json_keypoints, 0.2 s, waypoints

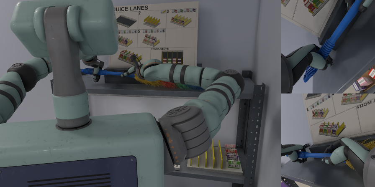R 603 -118 433, 42 83 -37, 90 -41 13, 7, tips 12 27 104, 17 49 104, 3 44 105. L 660 13 401, 19 17 -97, -92 38 -12, 0, tips 13 -37 102, 16 -47 105, 4 -43 105. Base. Camera -430 -94 648, 95 -9 -29, -11 -99 -4
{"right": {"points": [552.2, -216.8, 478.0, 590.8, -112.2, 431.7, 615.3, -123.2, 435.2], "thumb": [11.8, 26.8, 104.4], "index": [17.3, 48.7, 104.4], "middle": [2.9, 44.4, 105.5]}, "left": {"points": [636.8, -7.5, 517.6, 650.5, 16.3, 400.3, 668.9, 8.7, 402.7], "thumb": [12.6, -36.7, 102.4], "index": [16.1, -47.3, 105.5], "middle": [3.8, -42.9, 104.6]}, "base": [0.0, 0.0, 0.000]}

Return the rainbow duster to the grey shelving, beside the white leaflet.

{"right": {"points": [552.6, -216.7, 477.7, 594.6, -113.5, 432.0, 612.6, -121.7, 434.5], "thumb": [16.2, 45.6, 97.7], "index": [16.8, 34.5, 98.3], "middle": [3.9, 41.6, 103.2]}, "left": {"points": [637.0, -7.8, 517.6, 641.3, 19.9, 399.1, 678.3, 4.7, 403.8], "thumb": [12.5, -21.9, 104.5], "index": [17.1, -58.4, 105.4], "middle": [3.8, -56.7, 105.1]}, "base": [0.1, 0.0, 0.000]}
